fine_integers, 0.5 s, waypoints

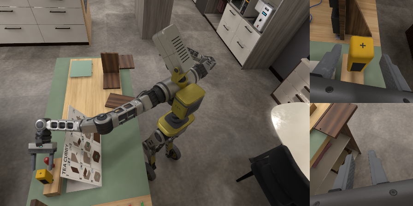R 480 -276 1075, 73 13 -67, 17 -99 0, 24. L 87 842 1089, -65 48 -59, 60 80 0, 66. Base. Camera -441 701 2019, 43 -47 -77, -64 -76 11
48030,-27599,107498,-27932,-2409,-12501,2400,8742,84155,108949,-7060,-21051,-3543,6551,0,0,0

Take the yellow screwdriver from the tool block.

48030,-27641,107464,-27933,-2401,-12497,2400,6172,86037,106587,-7069,-21062,-3545,6551,-1,-3,-2
